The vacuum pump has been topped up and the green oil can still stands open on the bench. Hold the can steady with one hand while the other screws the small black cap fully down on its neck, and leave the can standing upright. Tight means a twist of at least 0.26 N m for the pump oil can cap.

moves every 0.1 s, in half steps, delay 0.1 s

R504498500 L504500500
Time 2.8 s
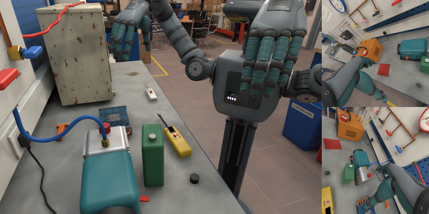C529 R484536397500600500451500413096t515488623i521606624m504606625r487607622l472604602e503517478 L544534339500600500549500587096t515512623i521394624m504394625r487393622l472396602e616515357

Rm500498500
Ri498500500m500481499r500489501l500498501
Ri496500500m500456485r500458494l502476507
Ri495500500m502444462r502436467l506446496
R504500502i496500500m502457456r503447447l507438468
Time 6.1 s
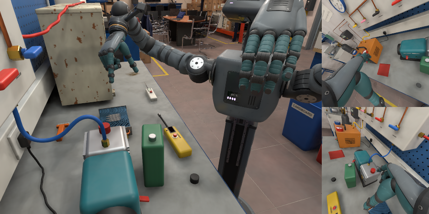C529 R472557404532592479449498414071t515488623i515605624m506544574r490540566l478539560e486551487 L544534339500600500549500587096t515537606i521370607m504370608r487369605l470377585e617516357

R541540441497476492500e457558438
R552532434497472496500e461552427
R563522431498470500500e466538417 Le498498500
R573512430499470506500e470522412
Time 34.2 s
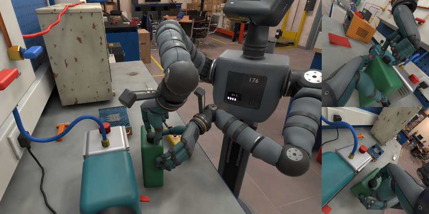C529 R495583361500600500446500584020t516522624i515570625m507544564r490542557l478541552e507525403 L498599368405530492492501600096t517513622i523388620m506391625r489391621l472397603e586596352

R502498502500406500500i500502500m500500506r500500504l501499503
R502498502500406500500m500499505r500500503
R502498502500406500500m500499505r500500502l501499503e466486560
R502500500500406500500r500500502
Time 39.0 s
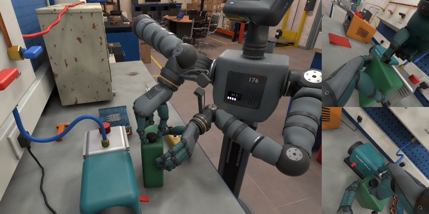C529 R494583361500600500412500452013t519528624i523568626m507544563r491541557l478541552e487524433 L498599368405530492492501600096t517513622i523387620m506391625r489392621l472397603e586596352

Ri495508500r499499505l500499503
Rt497496500i494503500m499500506l501498503
Ri496498499m499499505r500499503l500499504
Ri497498499r500500502 Li500515505r500510502
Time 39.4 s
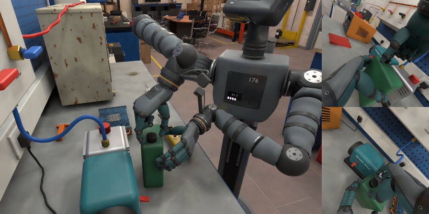C529 R495583361500600500413500452027t516518624i518577626m506544571r490540562l479539555e487524433 L498599368405530492492501600096t517513622i523387620m506391625r489392621l472397603e586596352

Ri498499500m500500503r500500502
Rt500503500i499499500r500501503l500500502
R504500500t499505500i499496500
R504500498i500495500
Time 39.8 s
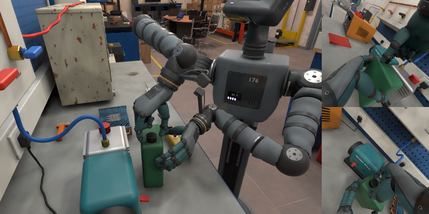C529 R494583361500600500412500452025t516519624i515575625m506544574r490540565l478539559e487524433 L498599368405530492492501600096t517513622i523387620m506391625r489392621l472397603e586596352

Rt500504500
Rt500504500i500495500
Ri500495500
Rt500504500i500495500
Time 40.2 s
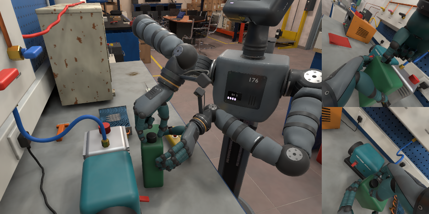C529 R495583360500600500413500452017t515525624i515570625m506544574r490540566l478539560e487524433 L498599368405530492492501600096t517513622i523387620m506391625r489392621l472397603e586596352

R502500500500502500500t500504500i500495500
Rt500504500i499500500
Rt500504500i500501500
Rt500501500i500497499
Rt501510497i502485496m500500498r500500499l501500499
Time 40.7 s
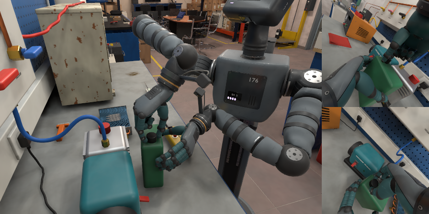C529 R495583360500600500412500452012t515529625i515568626m506544574r490540566l478539560e487524433 L498599368405530492492501600096t517513622i523387620m506391625r490392621l472397603e586596352

Rt502520493i504475492m500500497r500500497l501500497
Rt503528489i505469488
Rm500500497r500500497
R504498500m500500497r500500497l501501497
Rm500500497
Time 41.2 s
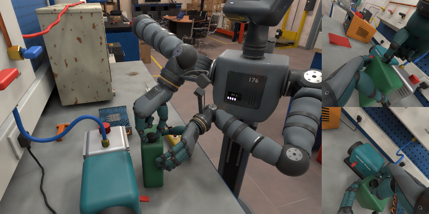C529 R494583360500600500412500452009t515530624i516565625m506544571r490540563l479539557e487524433 L498599368405530492492501600096t517513622i523387620m506391625r490392621l472397603e586596352

Rm500500497r500500497
R504498500500508500500m500500497r500500497l500500498
R504498500500516500500
R504498500500526500500m500500497r500501498l500500498
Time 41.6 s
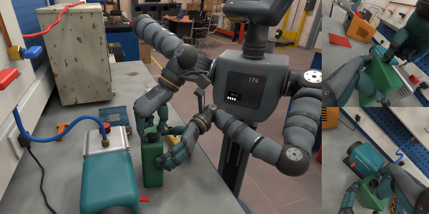C529 R495583360500600500410500456009t515531624i516565625m506544567r491540559l479540554e488524432 L498599368405530492492501600096t517513622i523387620m506391625r490392621l472397603e586596352

R504498502500534500500
R504498502500536500500m500500497r499501498l500501499
R504498502500536500500
R504498500500536500500
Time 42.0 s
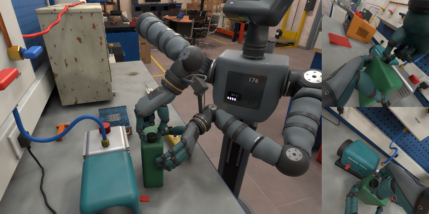C529 R495583360500600500402500480009t515531624i516565625m506544564r490541557l479540552e491522427 L498599368405530492492501600096t517513622i523387620m506391625r490392621l472397603e586596352

R504498500500536500500m500501499r500502499l500501499e524492469
R504498502500536500500
R504498502500536500500
R504500502502536500500
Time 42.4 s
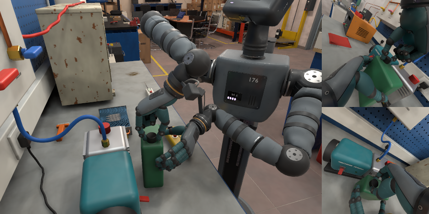C529 R495583360500600499400500507009t515531624i516565625m506545563r490543556l478541551e495521421 L498599368405530492492501600096t517513622i523387620m506391625r490392621l472397603e586596352

R504500502502536500500
R504498502500532500500
R504498502500528498500t507527489
R503500504500518498500
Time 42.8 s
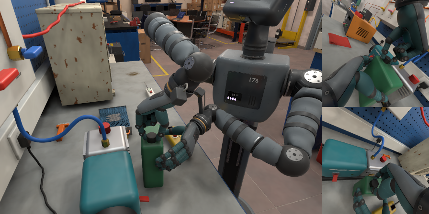C529 R495583360500600500405500532009t511531624i516565626m506545563r490543556l478541551e499522415 L498599368405530492492501600096t517513622i523387620m506391625r490392621l472397603e586596352

Rt510527489
hold
hold
R505498505500512500500 Li498515505m500514502r499510503
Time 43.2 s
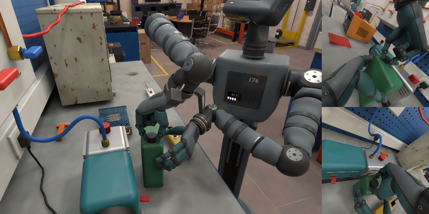C529 R494583360500600499407500537009t511531624i517565626m506545563r490543556l478541551e499522414 L498599368405530492492501600096t517513622i523387620m506391625r490392621l472397603e586596352

R506498503500524500500
R504500502502530498500t511527489
R503500504502530498500e515506480
R503500504500528498500
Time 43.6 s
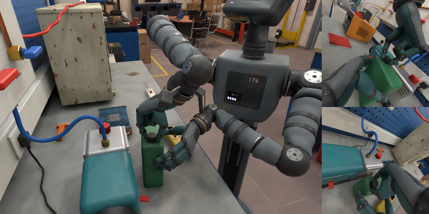C529 R494583360500600500414500552009t510530624i517565625m506545563r490543556l478541551e501523411 L498599368405530492492501600096t517513622i523387620m506391625r489391621l472397603e586596352

R506500503500526498500t513528488i503472488
hold
R505500505500506500500t516529488
hold
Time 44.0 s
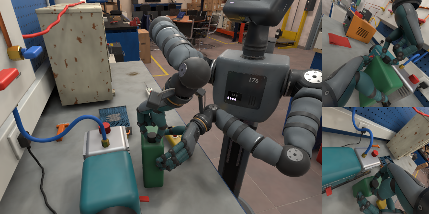C529 R494583360499600500422500563009t510530623i517564625m506545563r490543556l478541551e503524408 L498599368405530492492501600096t517513622i523387620m506391625r489391621l472397603e586596352

hold
R502500502500500500500
hold
Rt517529488i503473489
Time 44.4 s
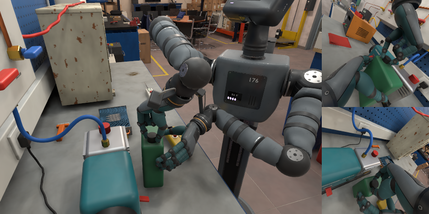C529 R494583360498600500422499562009t510530624i517564625m506545563r490543556l478541551e503524409 L498599368405530492492501600096t517513622i523387620m506391625r489391621l472397603e586596352

hold
R502500500500500500500
Rt515529488i499471487
Ri498470486
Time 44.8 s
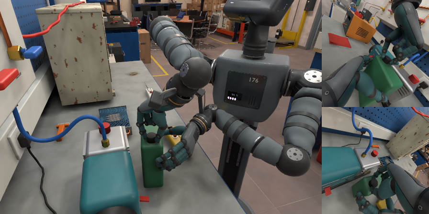C529 R495583360499600500421499562009t514531624i523564626m506545563r490543556l478541551e503524409 L498599368405530492492501600096t517513622i523387620m506391625r489391621l472397603e586596352

hold
Rt517530488i503473489
R504498502
Rt513526490i503477491
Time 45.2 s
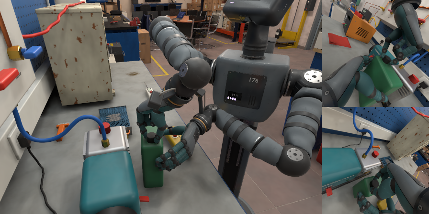C529 R494583359498600499421499561007t520532624i515564625m506545563r490543556l478541551e503524408 L498599368405530492492501600096t517513622i523387620m506391625r489391621l472397603e586596351

R507500505500496496500t494506498i501491498
R510498501500484496500t484478507i500508502 Li500516505m499514502
R510498499500478498500t486474509i500510502
R510502501500480498500t487474508i500509502
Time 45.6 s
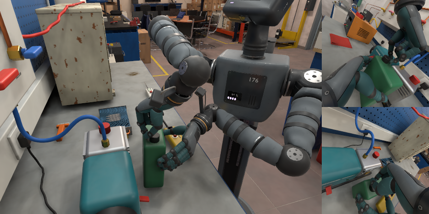C529 R494582360499600500417499556000t526551617i516560624m506545563r490543556l478541551e502523410 L499599368405530491491501600096t516513622i522387620m506391625r489391621l472397603e587596352

R512504501500486496500t489476507i500506501 Lt499478503i499512504m498511501r499505501
R512506501502492498500t488473506i500505500m500500501
Rt487462506i499510500m500499505r500497503l501498503
Rt486452504i499514500m500498507r500498506l500498505
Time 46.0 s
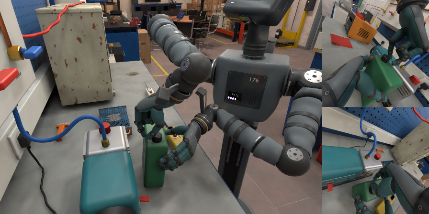C529 R494582360499600499414499550000t523545618i516569626m506545563r490543556l478541551e501523411 L499599368405529490490501600096t517511623i520386619m506390625r489390621l472397603e587597352

Rt486446501i499515500m500498508r500499505l500499504
Rt486445498i500509500m500500506r500500503l500499502 Lt498482503i501513505m499511502r499505502
R510510501t486461494m500500504r500500502l500500502 L486504498t499492502i501506503m500505501r500502501
R502496504t501503501m500501503r500500502 L500502502t498500500i498500500m500499500r500499500e506510503
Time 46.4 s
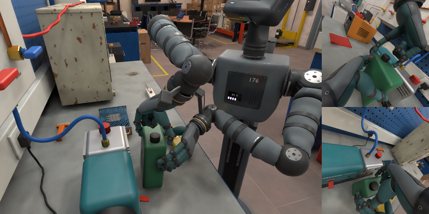C529 R495583360500600500413500550059t509490621i515585626m506543572r490541561l478539555e501523411 L498599368405530491491501600096t519512623i521385618m505389624r488390621l472397603e586597352

R505484505t506518505r500500502 L505500505t498500500i498498499m500499499r500499499l500499499e507516505
R506470503t506521505i499499500r500500502l501500502 L505496505t498500500i498498498m500498498r500498499l500498499e507514505
R503454504t504515502r500500502 L503492504t499502500i500496497m500498498r500498498l500497498e505512507
R505442509r500500502 Lt500504499i500495496m500496497r500496497e503512506
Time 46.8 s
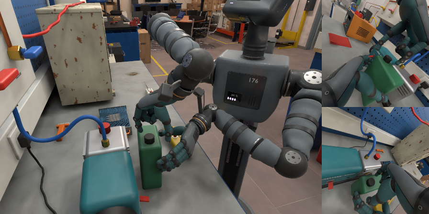C529 R495579360500600500413500549045t513504625i515584626m506544574r490541564l478539558e502522412 L498599368405531492492500600096t517513622i519383617m505387623r489388620l472397603e587599353

R506436513r500500502l500500502 L502496502t499509496i501490493m500492495r500493495l500493495
R508436517 Lt499513493i501489492m499490492r499488491l500489492e505512507
R508444521l500500501 L518496502t499517489i501492493m499487489r499486489l498485487e517524508
R509456523e512482518 L542498505t500514489r499491492l497484485e529532508
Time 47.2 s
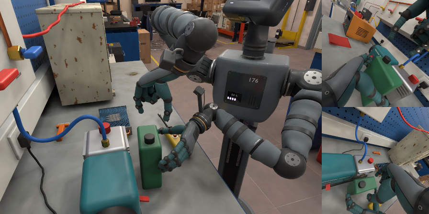C529 R496565363500600500413500549040t515509625i515584626m506544574r490541566l479539560e504517415 L498598368405531492492500600096t516524618i520373609m505379616r488379613l473390598e587601354

R510468521e512482516 L568496506t498508492m500493494r500493494e547542508
R508478517500500500500e511486511 L588490509t499504495r500497497e558538505
R507488511e507494505 L588486509m500499499l499496496e554532505
L574484507t500501498l499497497e545526508
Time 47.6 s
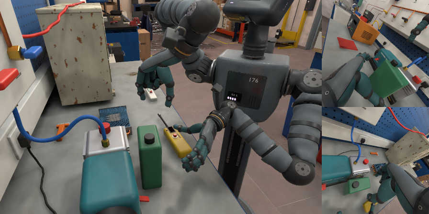C529 R497559367500600500413500549039t515510625i515584626m506544574r490541566l479539560e506513420 L511597369405531493492500600096t515535608i520371607m504370609r488370605l470378587e597610356

L556484507
L540486505
L524492503
Li501500501
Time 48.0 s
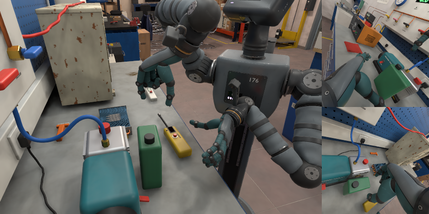C529 R497558367500600500413500549039t515510625i515584626m506544574r490541566l479539560e507512420 L525593370405531492492500600096t515536606i520371607m504370609r488370605l470376585e604613356

hold
hold
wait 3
R502498502 L500500504
hold
